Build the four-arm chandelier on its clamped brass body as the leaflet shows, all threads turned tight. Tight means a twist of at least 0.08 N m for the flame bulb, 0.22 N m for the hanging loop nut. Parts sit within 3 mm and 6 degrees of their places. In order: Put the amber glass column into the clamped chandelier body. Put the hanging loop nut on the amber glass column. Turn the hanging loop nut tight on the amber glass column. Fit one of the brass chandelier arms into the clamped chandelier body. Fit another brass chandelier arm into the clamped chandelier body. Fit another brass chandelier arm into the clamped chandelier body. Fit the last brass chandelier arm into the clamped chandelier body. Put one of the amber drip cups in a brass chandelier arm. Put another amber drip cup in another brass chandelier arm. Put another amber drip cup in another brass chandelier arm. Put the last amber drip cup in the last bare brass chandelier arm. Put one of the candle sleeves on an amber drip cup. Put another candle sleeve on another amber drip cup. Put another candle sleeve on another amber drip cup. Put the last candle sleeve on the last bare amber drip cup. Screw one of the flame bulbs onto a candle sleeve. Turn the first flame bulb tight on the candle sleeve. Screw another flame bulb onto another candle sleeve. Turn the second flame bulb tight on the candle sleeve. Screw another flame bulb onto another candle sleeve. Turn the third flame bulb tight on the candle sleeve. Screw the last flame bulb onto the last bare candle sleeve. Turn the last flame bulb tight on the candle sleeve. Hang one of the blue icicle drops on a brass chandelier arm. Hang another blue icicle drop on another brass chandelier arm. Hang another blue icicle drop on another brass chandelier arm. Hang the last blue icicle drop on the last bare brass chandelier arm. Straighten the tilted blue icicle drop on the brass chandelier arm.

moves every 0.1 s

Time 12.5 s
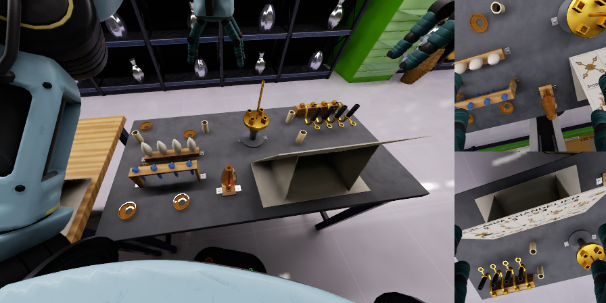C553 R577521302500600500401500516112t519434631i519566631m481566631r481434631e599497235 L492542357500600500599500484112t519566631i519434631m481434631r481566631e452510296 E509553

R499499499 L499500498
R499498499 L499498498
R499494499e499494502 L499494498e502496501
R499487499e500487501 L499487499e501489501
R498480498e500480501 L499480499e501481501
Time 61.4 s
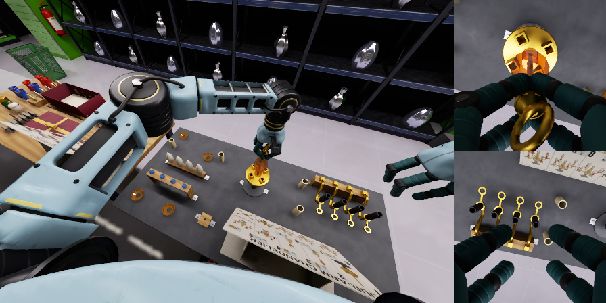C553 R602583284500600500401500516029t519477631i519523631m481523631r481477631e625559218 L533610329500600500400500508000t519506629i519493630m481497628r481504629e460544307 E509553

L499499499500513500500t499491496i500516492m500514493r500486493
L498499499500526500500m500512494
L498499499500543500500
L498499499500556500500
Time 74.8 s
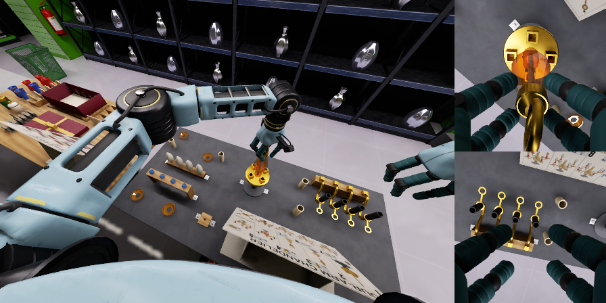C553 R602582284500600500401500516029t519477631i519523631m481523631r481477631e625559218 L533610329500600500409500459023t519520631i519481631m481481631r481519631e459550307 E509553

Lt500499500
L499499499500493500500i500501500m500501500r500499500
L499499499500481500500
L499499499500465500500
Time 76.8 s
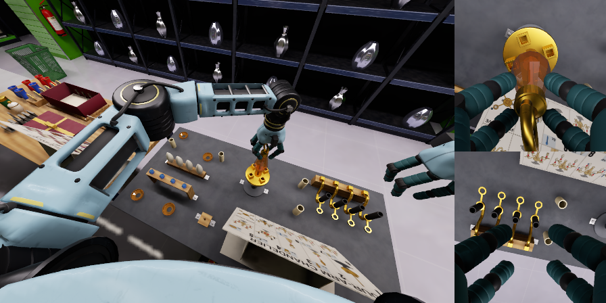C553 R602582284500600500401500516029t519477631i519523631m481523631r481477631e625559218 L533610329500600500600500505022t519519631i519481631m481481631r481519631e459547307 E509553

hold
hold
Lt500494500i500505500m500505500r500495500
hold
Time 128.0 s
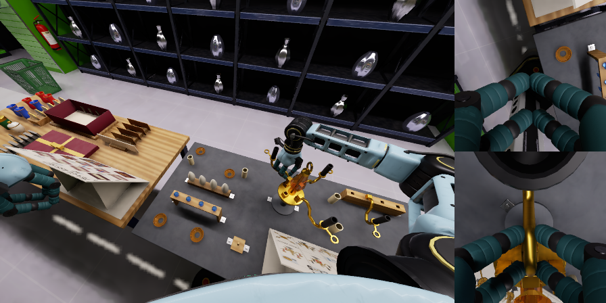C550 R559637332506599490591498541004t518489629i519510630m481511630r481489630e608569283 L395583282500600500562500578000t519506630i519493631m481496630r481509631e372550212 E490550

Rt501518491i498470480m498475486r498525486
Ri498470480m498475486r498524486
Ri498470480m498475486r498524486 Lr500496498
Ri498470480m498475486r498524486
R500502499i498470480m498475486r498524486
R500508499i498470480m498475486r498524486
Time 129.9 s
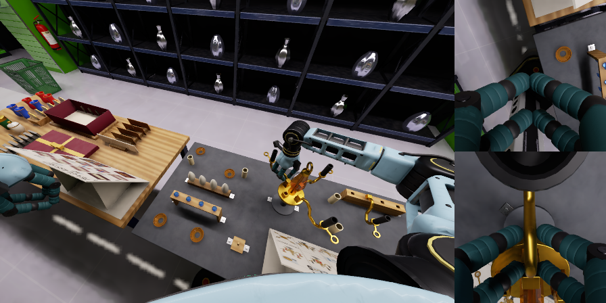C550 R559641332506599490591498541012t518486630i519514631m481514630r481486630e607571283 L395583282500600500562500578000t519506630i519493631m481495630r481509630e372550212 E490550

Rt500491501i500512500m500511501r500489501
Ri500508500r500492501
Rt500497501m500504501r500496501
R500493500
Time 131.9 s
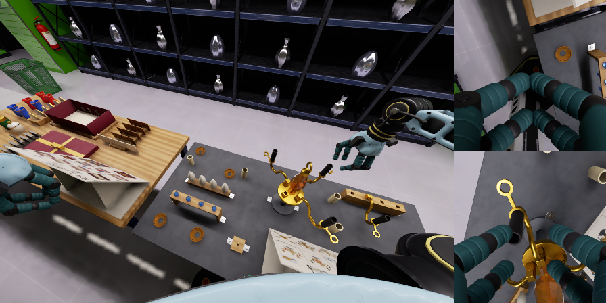C550 R607613326486599500497499400030t518477631i519523631m481523631r481477631e624547253 L395583282500600500562500578000t519506630i519493631m481496631r481509631e371550213 E490550

R539509475500555500500e502480466 Lm500503498
R539511474501555501500e500481467
R538513473500555501500e498482470
R539514473501555500500e497483473
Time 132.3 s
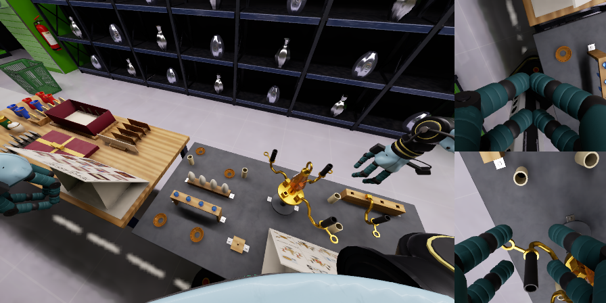C550 R621617318488599509434499425030t518477631i519523631m481523631r481477631e624540241 L395583282500600500562500578000t519506630i519493631m481495630r481509631e371550213 E490550

R539516471501555500500e496484476
R540518469501554500500e495484480
R541521467500554500500e496489484
R543522467500552500500
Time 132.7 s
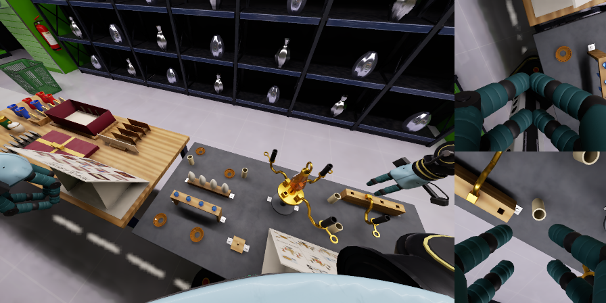C550 R636625307497599516402499483030t518477631i519523631m481523631r481477631e622535233 L395583283500600500562500578000t519506630i519493631m481495630r481509631e371550213 E490550

R544524466500549499500 Lr500497498
R541523469500541499500
R533519475501531499500
R522513483501519499500
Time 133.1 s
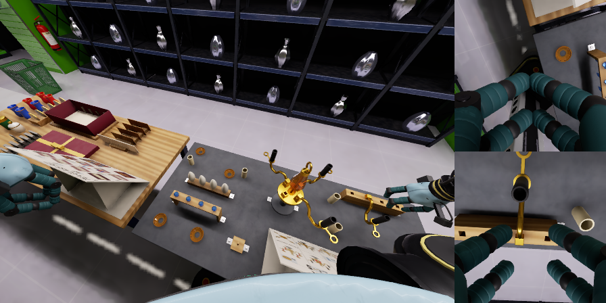C550 R650633297505599516405499530030t518477631i519523631m481523631r481477631e622534232 L395584282500600500562500578000t519506630i519493631m481496630r481509630e371550213 E490550

R511506491500509499500
hold
hold
hold
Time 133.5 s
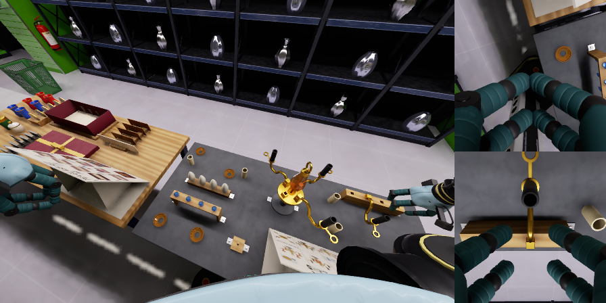C550 R652634296506599515406500535030t518477631i519523631m481523631r481477631e622534232 L395584282500600500562500578000t519506630i519493631m481496630r481509630e371550213 E490550

R503510508t500504500i500496500m500496500r500504500
R506521517t500505499i500492498m500491498r500508498
R509531526t500503500i500496500m500496500r500503500
R511537530t500506498i500490497m500489497r500510497
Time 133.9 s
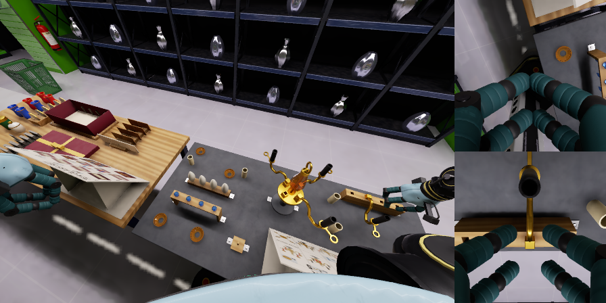C550 R654642302505599515406500535020t518481631i519518630m481518631r481482630e624539239 L395584283500600500562500578000t519506630i519493631m481496630r481509630e371550213 E490550

R510542528t500500501i500501501m500501501r500499501
R508545523500501499500
R505544514t500497501m500505501
R503540507
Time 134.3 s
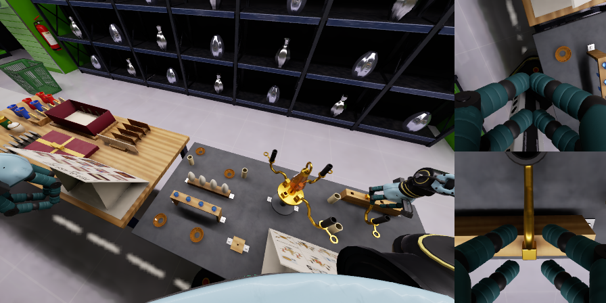C550 R657658310505599515407500535021t518481631i519518631m481518631r481482631e624551252 L395584282500600500562500578000t519506630i519493631m481496630r481509630e371550213 E490550

R502532502
R501522500
R500512499
hold
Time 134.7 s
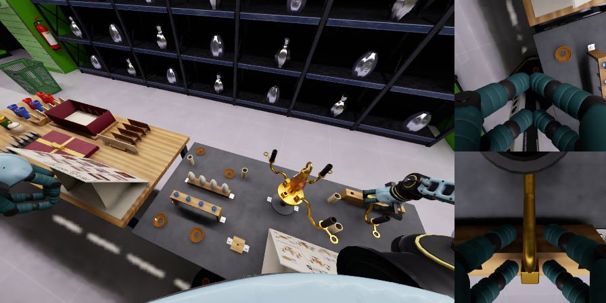C550 R657665310506599515407500536022t518481631i519519631m481519631r481481631e622557257 L395584282500600500562500578000t519506630i519493631m481496630r481509630e371550213 E490550

hold
hold
Rt500505500i500495500m500495500r500505500
hold
Rt500505500i500495500r500505500
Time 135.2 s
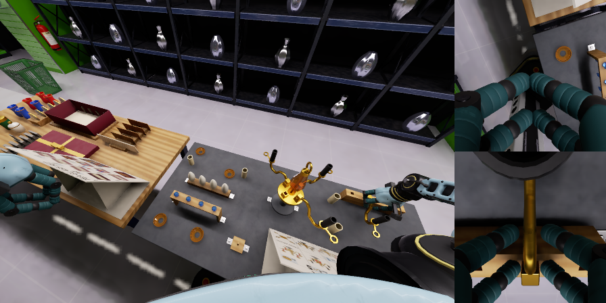C550 R657665310506599515407500536015t518484631i519516631m481516631r481484631e622558257 L395584282500600500562500578000t519506630i519493631m481496630r481509630e371550213 E490550

Rt500505500i500495500m500495500r500505500
Rt500505500i500495500m500501500r500500499
Rt500505500i500495500m500501500
Rt500504498i500494497m500492497r500509497
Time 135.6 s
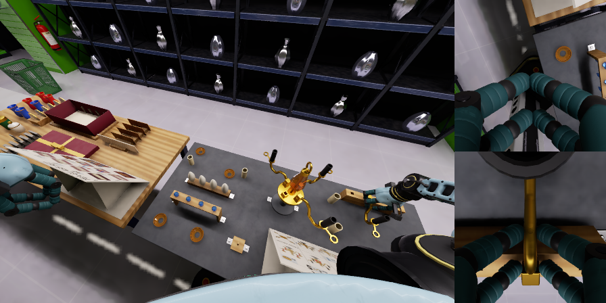C550 R657665310506599515407500536008t518488632i519512632m481516631r481484631e622558257 L395584282500600500562500578000t519506630i519493631m481496630r481509630e371550213 E490550

Rt500511495i500483492m500480492r500521492
R500498500t500514493i500477488m500476489r500525489
R499487499t500514493i500478488r500523489
R498474500500498500500i500478488
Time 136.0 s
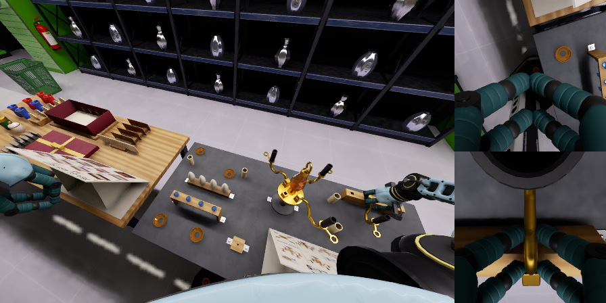C550 R657664310506599515407500536005t518490631i519511631m481513631r481488631e622557257 L395584282500600500562500578000t519506630i519493631m481496630r481509630e371550213 E490550

R495462505500492500500t500515492i500475486m500475487r500525487
R490454513500483500500t501517491i500472483m500473485r500526485
R483450521500473500500t501519489i500470481m500473484r500527484
R478447527500465500500t501519490
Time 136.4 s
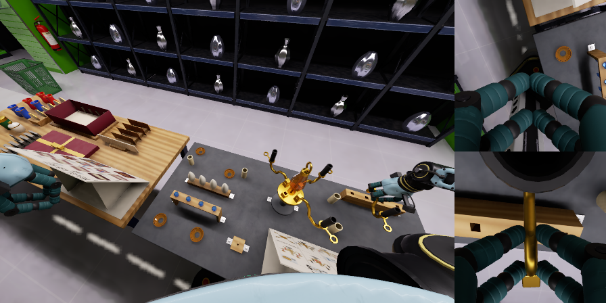C550 R654650315504599516402501519005t518490630i519511631m481512630r481490630e624550251 L395584282500600500562500578000t519506630i519493631m481496630r481509630e371550213 E490550

R472447529500459500500
R468448530500454500500e501498498
R464450529499450500500e500503503
R461452528499446500500
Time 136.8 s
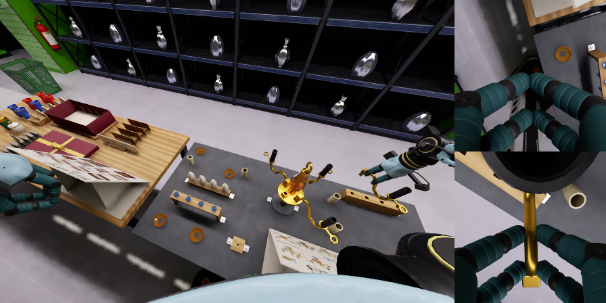C550 R644632325496599515406501466004t518490630i519511631m481511630r481490630e624548250 L395584282500600500562500578000t519506630i519493631m481496630r481509630e371550213 E490550

R458455526499444500500
R455459524499442500500
R454462522499442500500
R452466520500442500500
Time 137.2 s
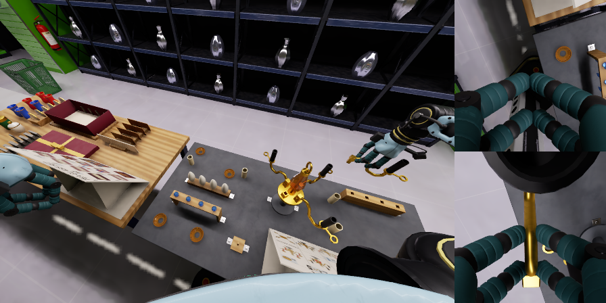C550 R628617334488599508451501413004t518490630i519511631m481511630r481490630e623550255 L395583282500600500562500578000t519506630i519493631m481496630r481509630e371550213 E490550

R451470517500442500500
R450472515500442500500
R450476512499443500500
R448478511500443500500
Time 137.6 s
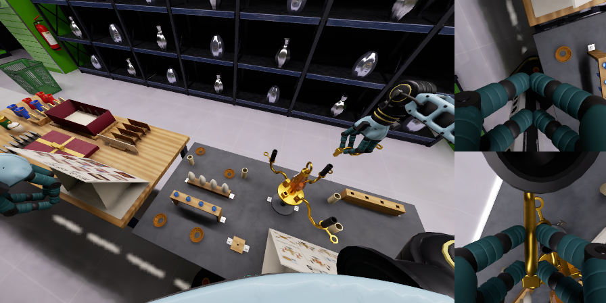C550 R611607340486599497521500402004t518490630i519511631m481511630r481490630e620553265 L395583282500600500562500578000t519506630i519493631m481496630r481509630e371550212 E490550

R447482508500443500500
R446484506500442500500t501518490i500470480r500526485e486503529
R446487503500442500500
R446490501501443499500
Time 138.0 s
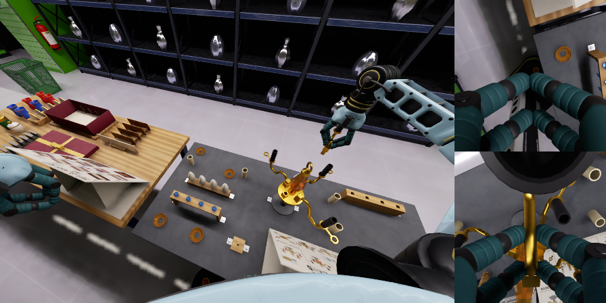C550 R592601343492599489580500441004t518490630i519511631m481511630r481490630e616555275 L395583282500600500562500578000t519506630i519493631m481496630r481509630e371550212 E490550

R444494498501443500500
R443497495500443500500
R443501492500443500500
R443504489500443500500
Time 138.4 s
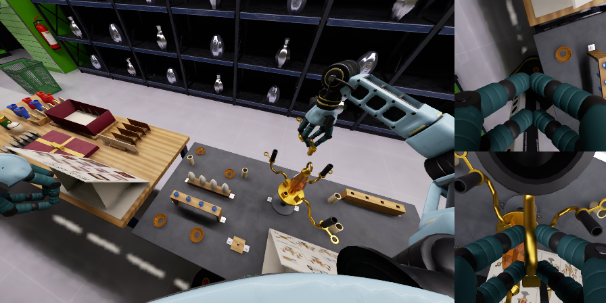C550 R572600342502599487600499508004t518490630i519510630m481511630r481490630e610557284 L395583282500600500562500578000t519506630i519493631m481496630r481509630e372550212 E490550

R444509485501443501500
R445514480500443501500
R448520474500443501500
R452526468500443501500
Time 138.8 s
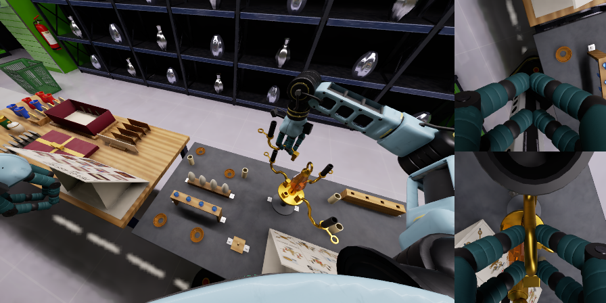C550 R552605336510599491570499572004t518490630i519510630m481511630r481490630e604560290 L395583282500600500562500578000t519506630i519493631m481496630r481509630e372550212 E490550

R462533461500445502500
R472538456500447502500
R488541453499451501500
R503542452499454501500
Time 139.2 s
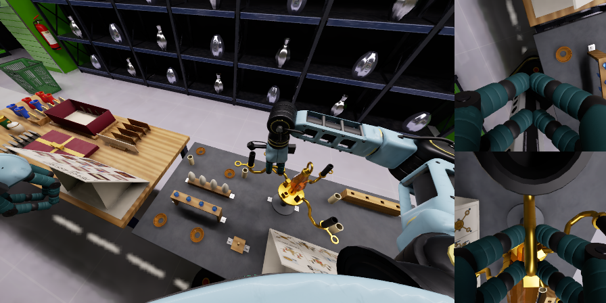C550 R541618322513599499510499600004t518490630i519510630m481511630r481490630e603564289 L395583282500600500562500578000t519506630i519493631m481496630r481509630e372550212 E490550

R517540454499460501500
R525535458499466502500
R525526468499475501500
R520517478499483501500
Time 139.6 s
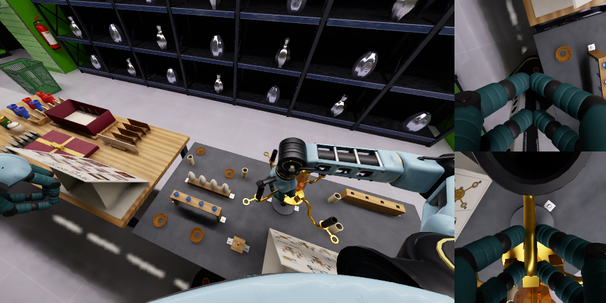C550 R547631307511599504466500594004t518490630i519510630m481511630r481490630e612565279 L395583282500600500562500578000t519506630i519493631m481496630r481509630e372550213 E490550

R512508488
R505503495500497500500i499470480m499473485r499525486
hold
R501499499500500500500
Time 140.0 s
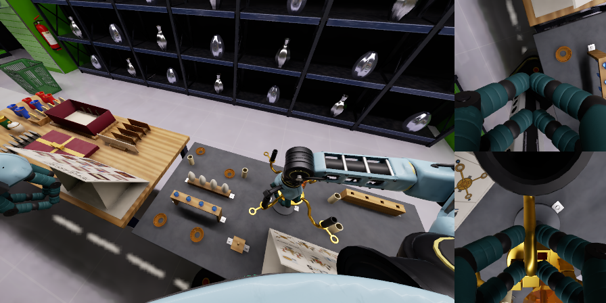C550 R550633305511599505458500591004t518490630i519510630m481511630r481490630e615564275 L395583282500600500562500578000t519506630i519493631m481496630r481509630e372550213 E490550

R501499499
hold
hold
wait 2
R501500499
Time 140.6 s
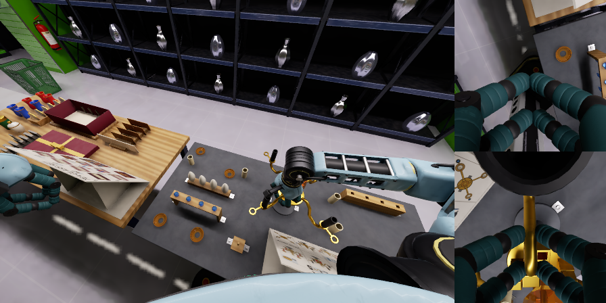C550 R550633305511599505459500591004t518490630i519510630m481511630r481490630e615564275 L395583282500600500562500578000t519506630i519493631m481496630r481509630e372550213 E490550

hold
hold
R501499499
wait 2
R501500504
R501501508501500500500
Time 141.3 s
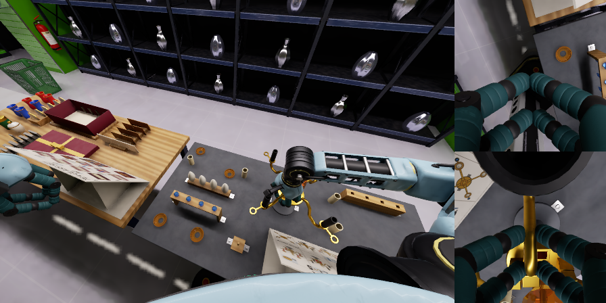C550 R551634305511599505459500591004t518490630i519510630m481511630r481490630e615564275 L395583282500600500562500578000t519506630i519493631m481496630r481509630e372550213 E490550

R501502511
R501503510
R501504506501500500500i499469479m499474485r499525486
R500505502
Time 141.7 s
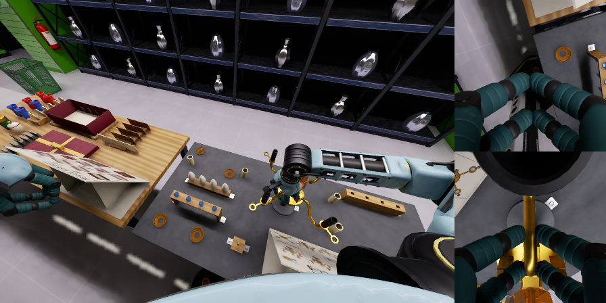C550 R551635309511599506459499591004t518490630i519510630m481511630r481490630e614565276 L395583282500600500562500578000t519506630i519493631m481496630r481509630e372550212 E490550

R500505500
R500505499
R501504499
hold
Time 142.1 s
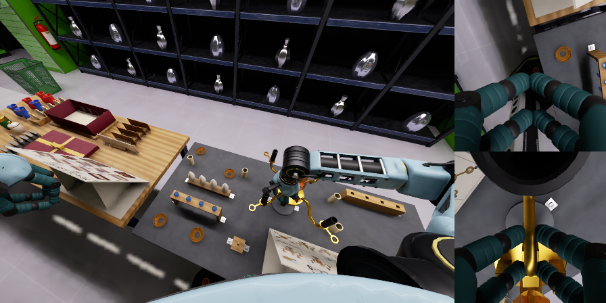C550 R551637309511599506459499591004t518490630i519510630m481511630r481490630e614565277 L395583282500600500562500578000t519506630i519493631m481496630r481509630e372550212 E490550

Ri499470479m499474485r499525487
hold
hold
R501505499
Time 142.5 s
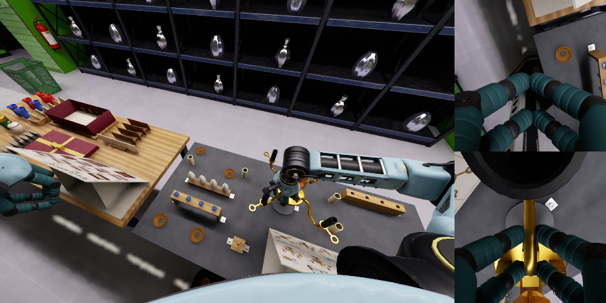C550 R551637309511599506459499591004t518490630i519510630m481511630r481489630e614565276 L395583282500600500562500578000t519506630i519493631m481496630r481509630e372550212 E490550

R501511499 Lr500496499
R501512499e498502502
R501509499e499499502
Ri499470480m499474485r499525486
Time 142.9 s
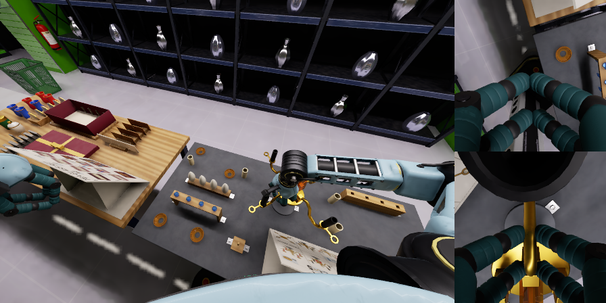C550 R551641309511599506459499591004t518490630i519510630m481511630r481489630e613566277 L395584282500600500562500578000t519506630i519493631m481496630r481509631e372550212 E490550

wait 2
Ri499470479m499474485r499525486
Ri499470479m499474485r499525486
R501501499t501514493i499476486m499480490r499519491
Rt500505498i500491496m500493497r500507497
Rt500499500i500501500m500501500r500499500
Rt500497500i500503500m500503500r500497500
Rt500495500i500504500m500505500r500495500
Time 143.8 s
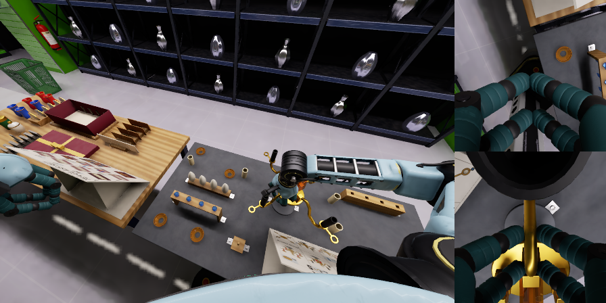C550 R551641309511599506459499591009t518488630i519513630m481513630r481488631e613566277 L395584282500600500562500578000t519506630i519493631m481496630r481509631e372550213 E490550

Rt500482500i500518500m500518500r500481500
Rt500474501i500528500m500532499r500467499
R501500499i500523501m500524500r500475500
Rm500513500r500487500
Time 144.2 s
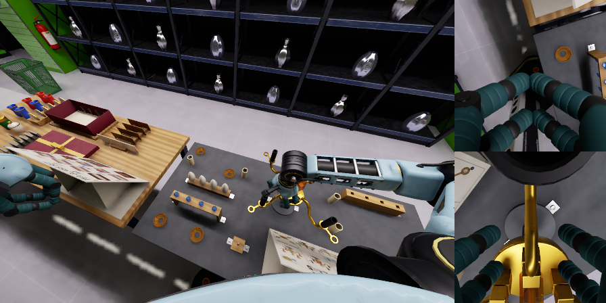C550 R551642309511599506459499591055t518464631i519535631m481538631r481462631e613566277 L395584282500600500562500578000t519506630i519493631m481496630r481509631e372550212 E490550

Ri500505500m500502500
R500498499
R500487499t501499500
R499475499
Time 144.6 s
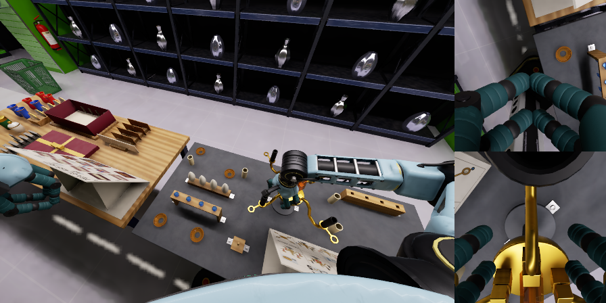C550 R551640309511599506459499591063t518460631i519540631m481540631r481459631e613566277 L395584282500600500562500578000t519506630i519493631m481496630r481509631e372550212 E490550

R496461497
R490453494
R477451489
R463455483
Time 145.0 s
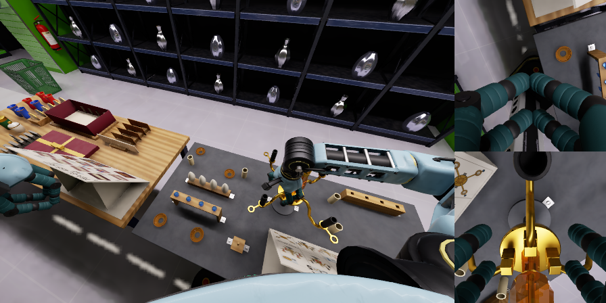C550 R547625307511599507459498591064t519460631i519540631m481540631r481459631e613562278 L395584282500600500562500578000t519506630i519493631m481496630r481509631e372550213 E490550

R452465479
R445475476499501500500 Lr500497499
R440485475499507501500e445510547
R439492474499513501500e439502545
